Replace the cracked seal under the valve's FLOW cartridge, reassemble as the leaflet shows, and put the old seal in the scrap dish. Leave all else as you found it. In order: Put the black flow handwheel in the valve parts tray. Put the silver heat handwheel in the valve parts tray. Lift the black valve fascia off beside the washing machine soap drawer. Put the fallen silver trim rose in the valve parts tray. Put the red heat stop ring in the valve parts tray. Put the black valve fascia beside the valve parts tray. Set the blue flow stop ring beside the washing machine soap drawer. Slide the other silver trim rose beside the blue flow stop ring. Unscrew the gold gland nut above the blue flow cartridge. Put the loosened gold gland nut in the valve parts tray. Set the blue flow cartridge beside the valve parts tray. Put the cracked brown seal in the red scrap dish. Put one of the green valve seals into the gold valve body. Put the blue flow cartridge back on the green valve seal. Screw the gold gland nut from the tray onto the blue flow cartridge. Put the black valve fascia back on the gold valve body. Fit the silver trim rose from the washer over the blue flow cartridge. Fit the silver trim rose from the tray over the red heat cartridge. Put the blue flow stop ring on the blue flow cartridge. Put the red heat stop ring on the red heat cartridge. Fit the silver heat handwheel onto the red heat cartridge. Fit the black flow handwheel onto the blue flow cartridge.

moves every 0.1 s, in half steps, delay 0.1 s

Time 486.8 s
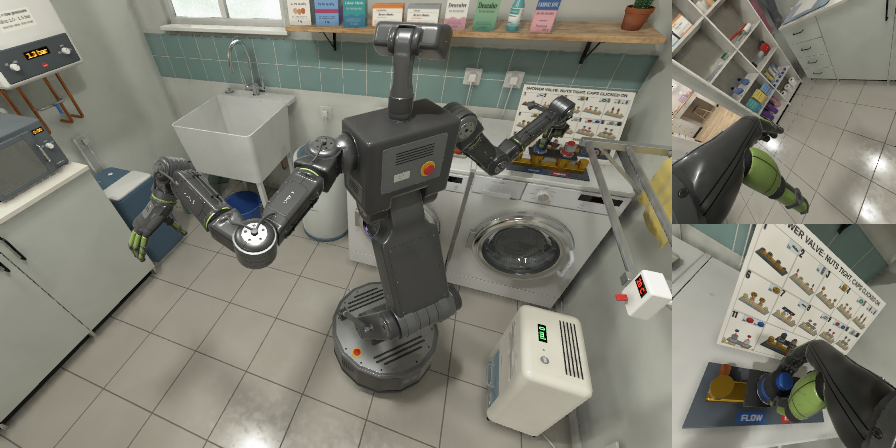C544 R710682556499600502566499575032t515521624i523569625m506567624r490543556l478542551e637674511 L371656401500600500579500561096t515512623i521394624m504394625r487393622l472396602e450628370

hold
hold
hold
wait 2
R500504504500500502500
R500502504
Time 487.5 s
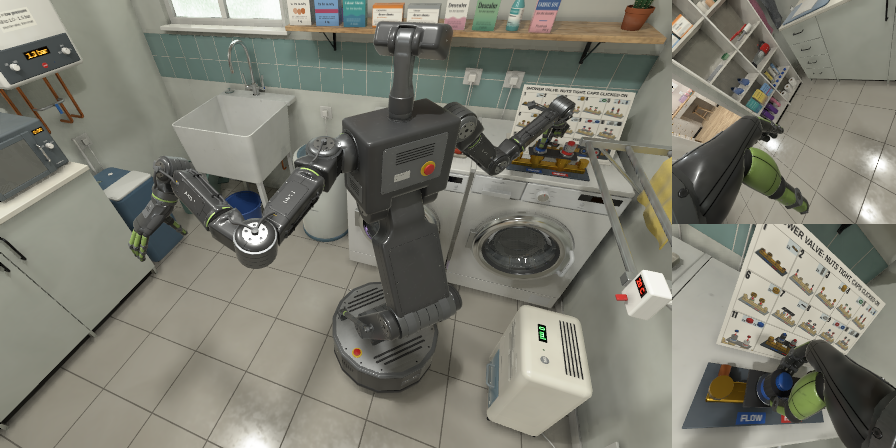C544 R711682556499600502566499575032t515521624i524569625m506567625r490543556l478542551e637674511 L372656401500600500579500561096t515512623i521394624m504394625r487393622l472396602e450628370

R500500504
R500498504
R500494504
R500492504
R500490504
hold
R498498502
R500498502
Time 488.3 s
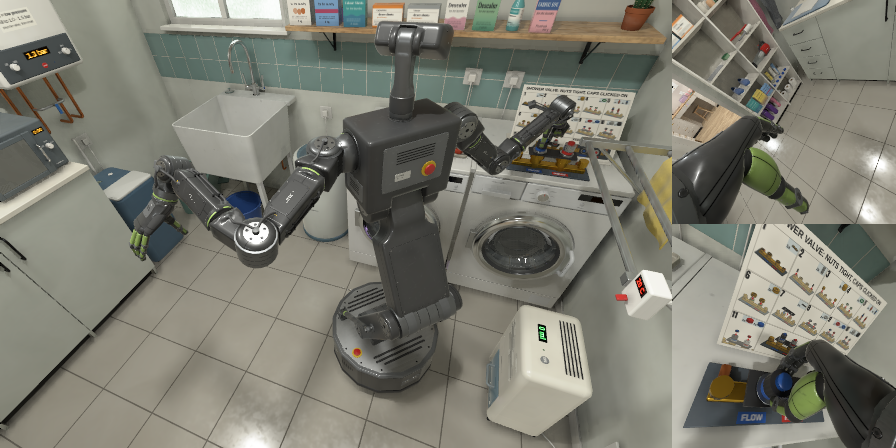C544 R711682556498600502566500575032t515521624i524569625m506567625r490543556l478542551e638673511 L372656401500600500579500561096t515512623i521394624m504394625r487393622l472396602e450628370

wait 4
R500496504t502523494i498488497m500492498
Rt500506499i500497499m500498499
R500494504t500499500i500502500m500501500
R500490504t500497500i500504500m500504500
R500476502t500495500i500507500m500507500r500499501l500500501
